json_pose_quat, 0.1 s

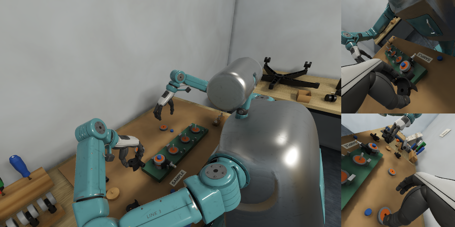R 594 -86 120, -1 0 -100, 29 96 0, 68, tips 15 5 124, 21 88 126, 4 88 125. L 495 251 126, 1 0 -100, 13 99 0, 39, tips 15 -18 124, 22 -73 125, 4 -72 126. Base. Camera 79 534 630, 52 -67 -53, -81 -59 -4
{"right": {"position": [0.594, -0.086, 0.120], "rotation": [0.003, -0.149, -0.989, -0.002], "gripper": 0.068, "thumb": [0.015, 0.005, 0.124], "index": [0.021, 0.088, 0.126], "middle": [0.004, 0.088, 0.125]}, "left": {"position": [0.495, 0.251, 0.126], "rotation": [0.003, 0.067, 0.998, 0.001], "gripper": 0.039, "thumb": [0.015, -0.018, 0.124], "index": [0.022, -0.073, 0.125], "middle": [0.004, -0.072, 0.126]}, "base": [0.000, 0.000, 0.000]}

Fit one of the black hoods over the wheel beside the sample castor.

{"right": {"position": [0.598, -0.087, 0.120], "rotation": [0.000, -0.150, -0.989, -0.002], "thumb": [0.015, 0.006, 0.124]}, "left": {"position": [0.482, 0.196, 0.133], "rotation": [0.003, 0.067, 0.998, -0.003], "gripper": 0.024, "thumb": [0.016, -0.031, 0.122], "index": [0.021, -0.065, 0.124], "middle": [0.004, -0.067, 0.125]}}
